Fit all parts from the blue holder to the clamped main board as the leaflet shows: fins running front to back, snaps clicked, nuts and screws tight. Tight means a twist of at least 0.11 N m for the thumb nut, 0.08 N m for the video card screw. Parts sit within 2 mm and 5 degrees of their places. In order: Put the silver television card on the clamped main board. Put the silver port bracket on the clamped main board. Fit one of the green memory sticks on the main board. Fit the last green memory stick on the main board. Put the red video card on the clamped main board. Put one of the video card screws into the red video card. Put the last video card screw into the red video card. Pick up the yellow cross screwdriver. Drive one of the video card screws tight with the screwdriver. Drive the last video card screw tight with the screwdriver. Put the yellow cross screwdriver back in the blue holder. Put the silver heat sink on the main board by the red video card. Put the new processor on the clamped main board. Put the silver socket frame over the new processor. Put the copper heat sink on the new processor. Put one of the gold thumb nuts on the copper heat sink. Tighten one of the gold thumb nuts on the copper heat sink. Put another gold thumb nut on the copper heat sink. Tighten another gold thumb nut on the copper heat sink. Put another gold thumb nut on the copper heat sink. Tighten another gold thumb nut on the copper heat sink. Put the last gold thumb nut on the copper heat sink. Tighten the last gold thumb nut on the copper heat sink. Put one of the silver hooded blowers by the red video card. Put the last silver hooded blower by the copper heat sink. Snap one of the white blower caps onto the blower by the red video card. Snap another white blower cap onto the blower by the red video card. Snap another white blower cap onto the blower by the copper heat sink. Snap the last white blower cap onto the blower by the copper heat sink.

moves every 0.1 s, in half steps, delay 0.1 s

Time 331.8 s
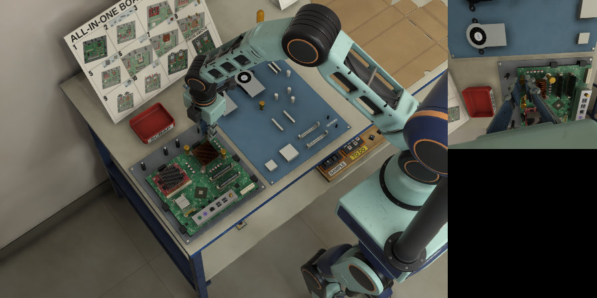C563 R482868450501600501569500428014e536734426

R498498504501606502500
R498498504501608502500
R498498504503608500500
R498498504503608500500e480504455
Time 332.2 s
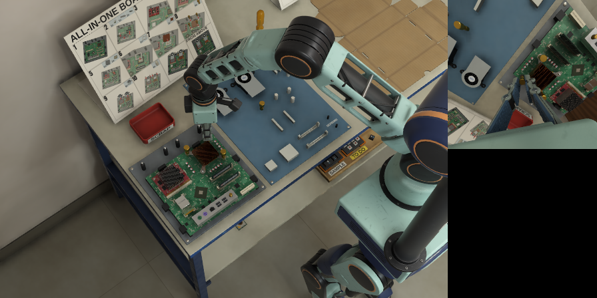C563 R482868450501600500493500400014e532734419

R498498504504606502500
R498498504504606502500
R498498504504608502500
R499498506502610503500
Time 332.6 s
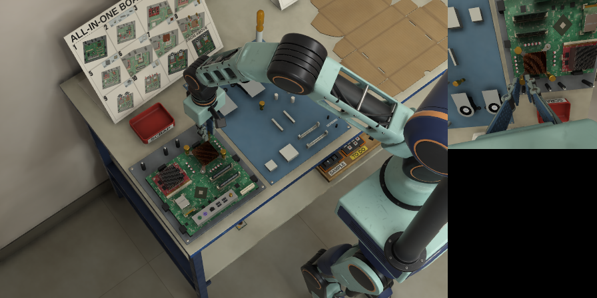C563 R482868450501600500423501436014e528736411

R499498506502608503500
R498498504503606500500e483516458
R498496504503608500500
R498496504502610503500
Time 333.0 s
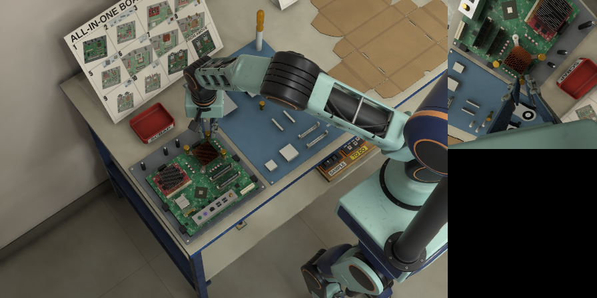C563 R482868450502600500401501514014e525739403

R498496504502606503500
R498496504504606502500e485522461
R498496504504610502500
R498496504502606503500
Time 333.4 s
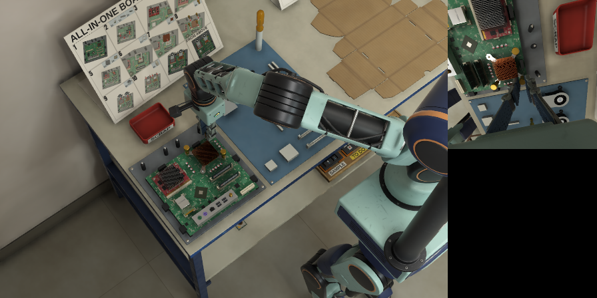C563 R482868450502600500442501582014e522743395

R496496505502608503500
R496496505502610503500e488526464
R496496505504608502500
R496496505504598502500
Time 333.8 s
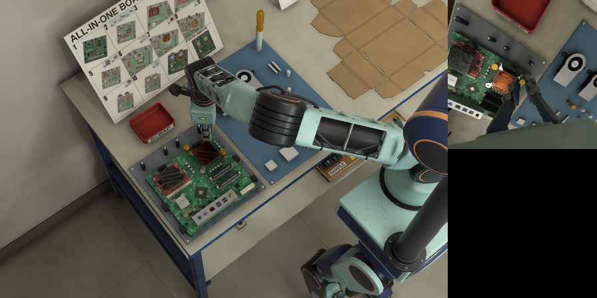C563 R482868450501600500521500598014e519748389

R496496505504562502500
R496496505501516502510
R496496505503458500508
R501498504502412499500
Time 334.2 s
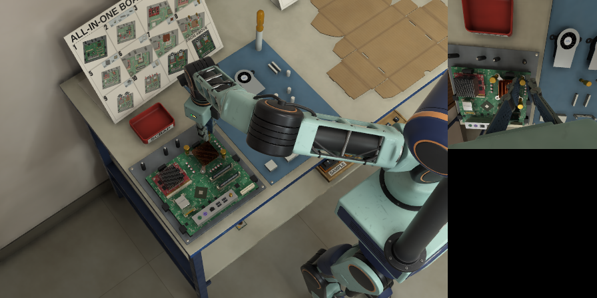C563 R481867450501600501550499586020e518751386

R504502499500396497500e509480521
R503502500500392497500
R502500499500392497500
R500500500499394498500
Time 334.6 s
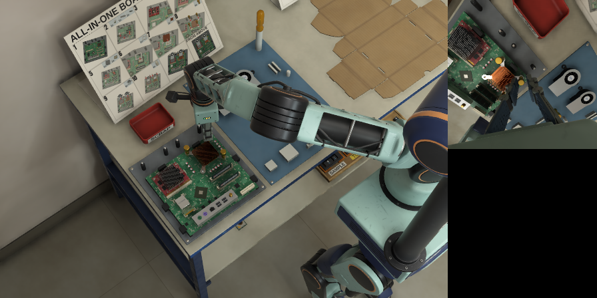C563 R481868450501600502474499597023e520746390

R501500502499394498500
R500500500499390498500e510482530
R500500500500392497500
R500500500500394497500
